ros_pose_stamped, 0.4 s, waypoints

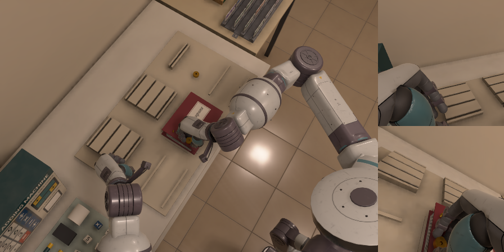R 669 4 71, 0 0 -100, 99 -10 0, 15, tips 20 41 152, 34 75 154, 9 77 154. L 738 260 208, -2 -46 -89, -99 -14 9, 17, tips 21 -39 153, 30 -76 155, 6 -76 155. Base. Camera 413 494 1386, 20 -37 -91, -76 -64 9
right_pose: {position: {x: 0.6687, y: 0.0040, z: 0.0709}, orientation: {x: -0.743, y: -0.670, z: -0.001, w: 0.001}}
right_gripper: {position: 0.0151}
right_thumb: {thumb_x: 0.0204, thumb_y: 0.0406, thumb_z: 0.1523}
right_index: {index_x: 0.0341, index_y: 0.0753, index_z: 0.1540}
right_middle: {middle_x: 0.0093, middle_y: 0.0769, middle_z: 0.1537}
left_pose: {position: {x: 0.7382, y: 0.2602, z: 0.2077}, orientation: {x: 0.742, y: -0.627, z: 0.147, w: 0.187}}
left_gripper: {position: 0.0166}
left_thumb: {thumb_x: 0.0210, thumb_y: -0.0392, thumb_z: 0.1532}
left_index: {index_x: 0.0298, index_y: -0.0761, index_z: 0.1546}
left_middle: {middle_x: 0.0056, middle_y: -0.0763, middle_z: 0.1546}
base: {forward: 0.0000, left: 0.0000, turn_left: 0.000}

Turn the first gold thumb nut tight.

right_pose: {position: {x: 0.6696, y: 0.0029, z: 0.0668}, orientation: {x: -0.777, y: -0.629, z: 0.002, w: -0.002}}
right_gripper: {position: 0.0004}
right_thumb: {thumb_x: 0.0291, thumb_y: 0.0611, thumb_z: 0.1457}
right_index: {index_x: 0.0312, index_y: 0.0651, index_z: 0.1498}
right_middle: {middle_x: 0.0080, middle_y: 0.0658, middle_z: 0.1494}
left_pose: {position: {x: 0.7386, y: 0.2601, z: 0.2075}, orientation: {x: 0.742, y: -0.627, z: 0.146, w: 0.187}}
left_gripper: {position: 0.0165}
left_thumb: {thumb_x: 0.0211, thumb_y: -0.0388, thumb_z: 0.1530}
left_middle: {middle_x: 0.0056, middle_y: -0.0759, middle_z: 0.1546}
base: {forward: 0.0001, left: -0.0001, turn_left: 0.000}
